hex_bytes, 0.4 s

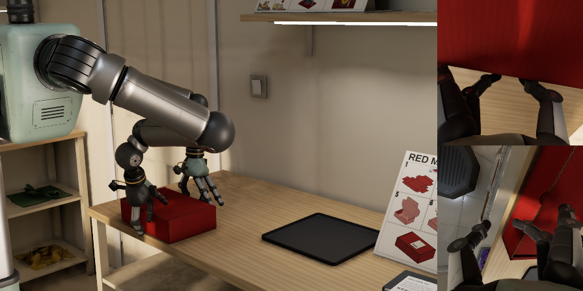R -230 622 1635, 11 94 33, 32 -35 88, 38, tips 0 -44 145, 23 86 142, 0 11 144, -23 89 140. L -102 626 1822, -8 100 -3, -74 -3 67, 31, tips 0 25 145, 23 -102 130, 0 -23 147, -23 -101 130. Base. Camera 685, -1 24 97, 100 3 0

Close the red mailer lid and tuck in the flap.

5B07BD5AB7277DF859BE28008B080180080C7F48008008008008008007C58BD6598008008007DD8008B38028007CB7D18007487FC8008008007FF804800
